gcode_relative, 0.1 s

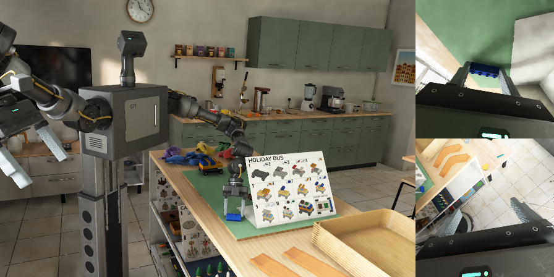R 456 -672 490, 49 27 -83, 40 -91 -6, 110. L 505 159 32, 19 -42 -89, 91 41 0, 62. Base. Camera 975 -1013 702, -45 85 -26, 88 48 5

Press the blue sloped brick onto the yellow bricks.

T2 G91 G1 X-4.7 Y7.5 Z11.0 A0.0 B0.0 C0.0 S52.5
